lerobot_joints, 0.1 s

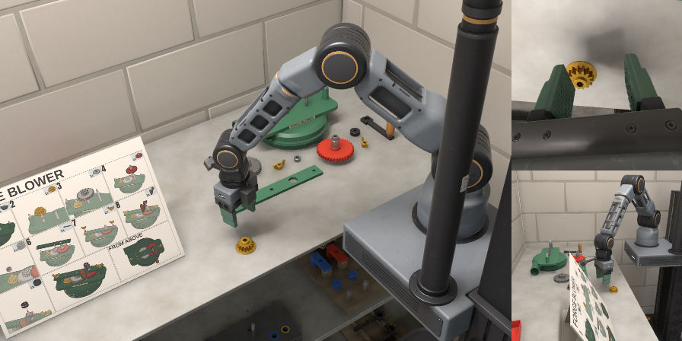R joints -45 42 99 -1 39 26, 397 337 66, 0 0 -100, 33 -94 1, 56. Torso joints 583. Base. Camera -552 787 1015, 69 -37 -62, -52 -85 -7
{"j1.pos": -45.2, "j2.pos": 42.3, "j3.pos": 99.0, "j4.pos": -0.6, "j5.pos": 38.7, "j6.pos": 26.5, "grip.pos": 59, "t1.pos": 583.1, "forward.pos": 0.0, "left.pos": 0.0, "turn_left.pos": 0.0}

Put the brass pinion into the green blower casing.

{"j1.pos": -50.0, "j2.pos": 39.8, "j3.pos": 104.7, "j4.pos": -0.6, "j5.pos": 35.6, "j6.pos": 31.8, "grip.pos": 59, "t1.pos": 583.0, "forward.pos": 0.0, "left.pos": 0.0, "turn_left.pos": 0.0}
